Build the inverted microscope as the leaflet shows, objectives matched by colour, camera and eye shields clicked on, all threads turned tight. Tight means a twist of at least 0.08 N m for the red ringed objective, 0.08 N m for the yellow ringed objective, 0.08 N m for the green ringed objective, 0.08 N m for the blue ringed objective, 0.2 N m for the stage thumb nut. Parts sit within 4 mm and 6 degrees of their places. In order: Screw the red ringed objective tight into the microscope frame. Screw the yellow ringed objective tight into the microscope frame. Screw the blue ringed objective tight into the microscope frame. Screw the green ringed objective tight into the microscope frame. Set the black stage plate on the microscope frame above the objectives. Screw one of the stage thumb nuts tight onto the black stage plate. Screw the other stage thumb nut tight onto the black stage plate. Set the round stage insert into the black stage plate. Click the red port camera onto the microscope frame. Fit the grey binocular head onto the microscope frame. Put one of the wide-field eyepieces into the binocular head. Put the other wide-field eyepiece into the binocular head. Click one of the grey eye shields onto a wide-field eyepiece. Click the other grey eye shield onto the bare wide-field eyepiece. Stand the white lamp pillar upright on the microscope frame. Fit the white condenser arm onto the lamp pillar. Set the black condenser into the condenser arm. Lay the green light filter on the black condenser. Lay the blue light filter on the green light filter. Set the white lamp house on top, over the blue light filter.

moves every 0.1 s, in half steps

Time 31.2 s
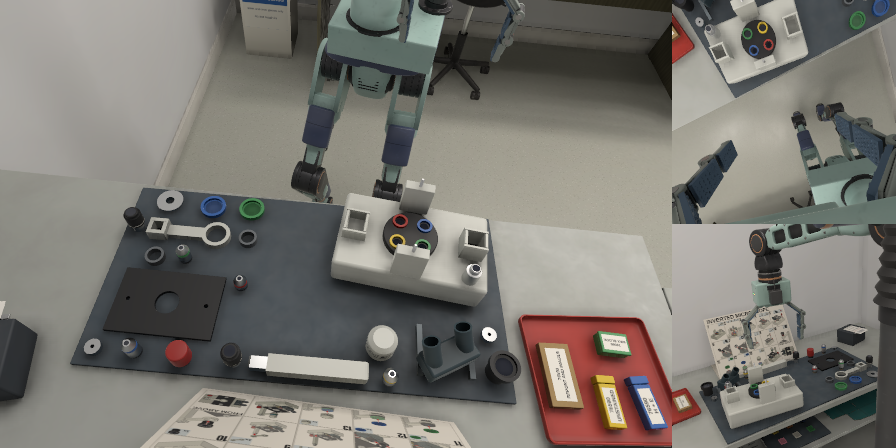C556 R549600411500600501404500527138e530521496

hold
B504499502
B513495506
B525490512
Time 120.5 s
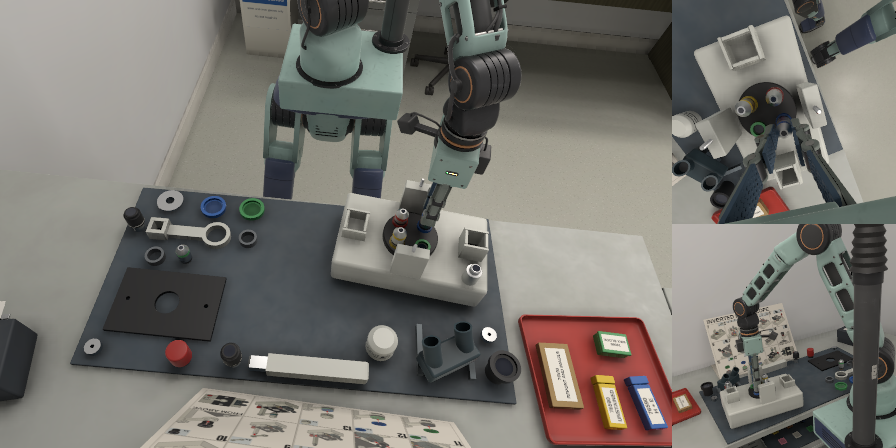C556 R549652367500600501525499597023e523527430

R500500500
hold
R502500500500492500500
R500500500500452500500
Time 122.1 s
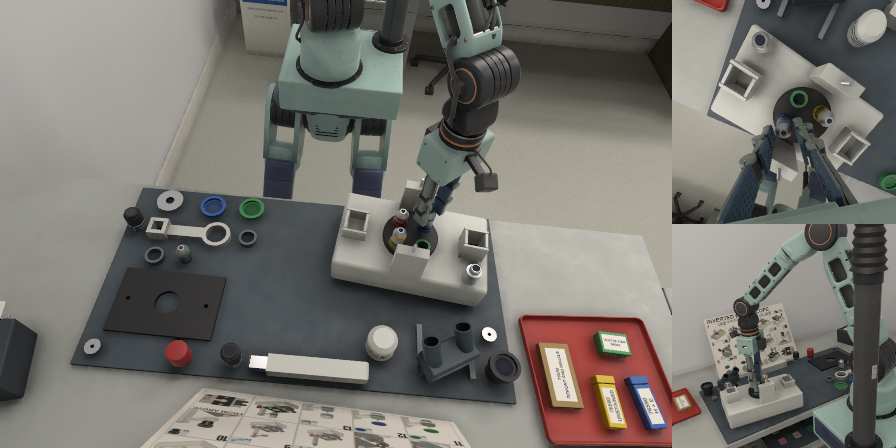C556 R549651367500600500426500432031e513527426

R500500500500386500500
R500502500500384500500
R500502500500386500500
R500500500500384500500
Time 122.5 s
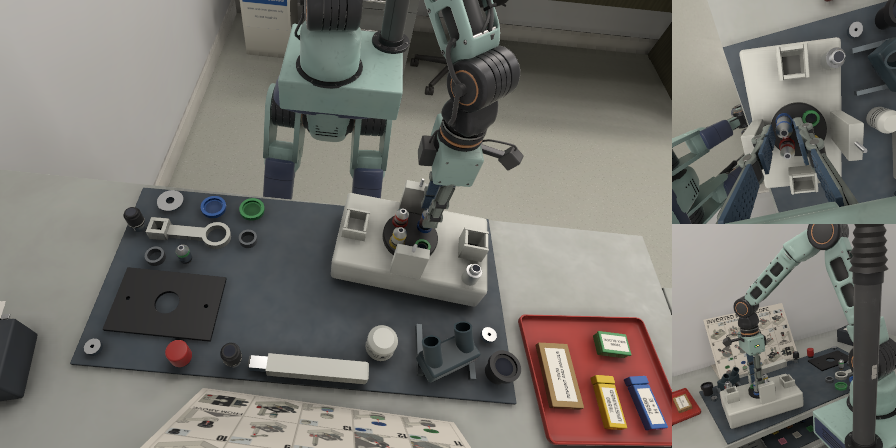C556 R549652367500600501506501400031e509528423

R500500500500386500500
R500500500500386500500
R500500500500384500500
R500500500500386500500
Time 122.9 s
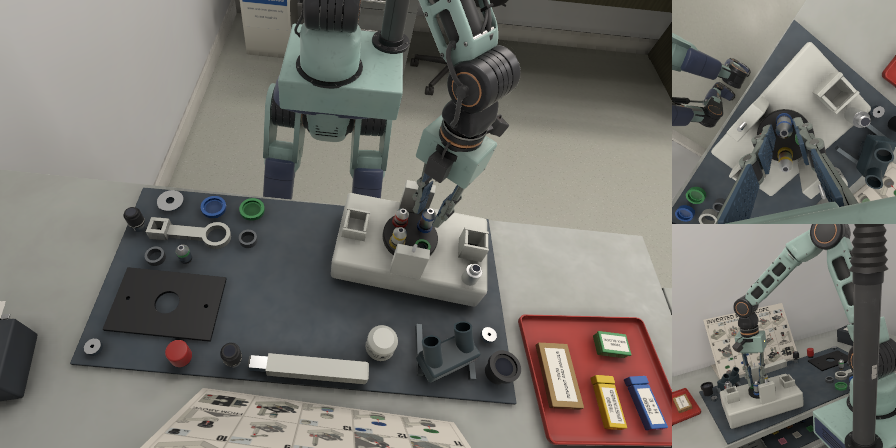C556 R549652367500600501580501440031e505529421

R500500500500394500488
R500500500500434500500
R500500500
hold
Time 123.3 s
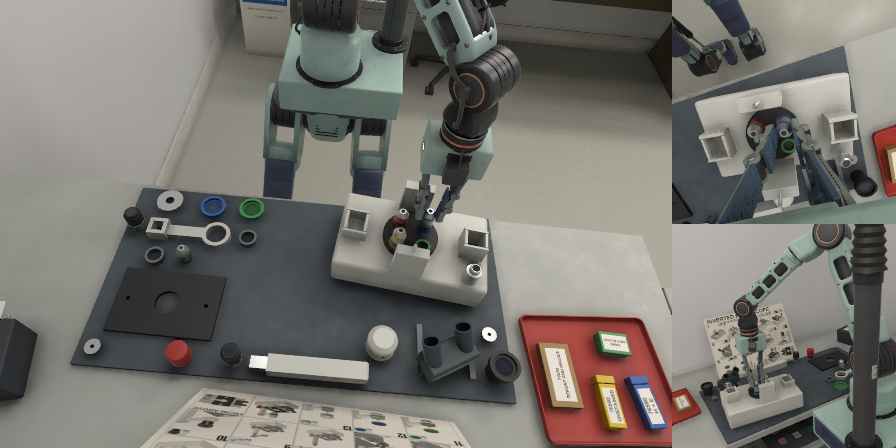C556 R549652367499600501599501488023e502530419

R498500500500508500500
R498500500500548500495
R498500500500592500500
R498500500500612500500
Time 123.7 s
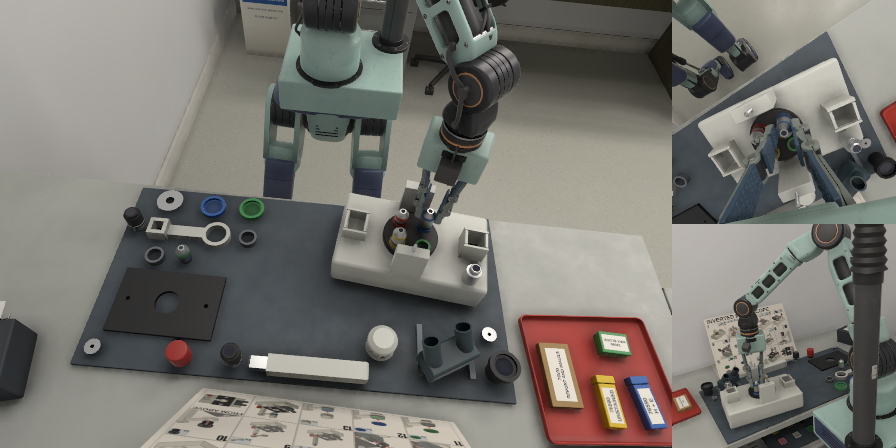C556 R549652367500600501589501454023e504529420

R498500500500612500500
R498500500500610500500
R498500500500612500500
R500500500500614500500
